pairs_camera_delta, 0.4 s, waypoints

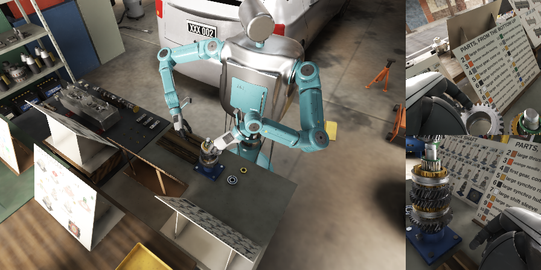R -77 3 1323, 52 66 54, -25 72 -65, 28, tips 15 17 125, 15 76 126, 6 43 74. L 63 57 1080, -21 37 91, 81 -46 37, 38, tips 15 -11 125, 14 -84 125, 6 -45 62. Base. Camera 1105, -4 -67 -74

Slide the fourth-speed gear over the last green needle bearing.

R: position x=+0 y=+0 z=+1 grip=+1 thumb thumb_x=+0 thumb_y=-1 thumb_z=+0 index index_x=+0 index_y=+0 index_z=+0 middle middle_x=+0 middle_y=+0 middle_z=+0 | L: position x=-34 y=-58 z=+27 rotation rx=+0.3 ry=+0.7 rz=+1.0 grip=-15 thumb thumb_x=+3 thumb_y=-43 thumb_z=-11 index index_x=+5 index_y=+43 index_z=-12 middle middle_x=+0 middle_y=+0 middle_z=+0 | base forward=+0 left=+0 turn_left=+0.0
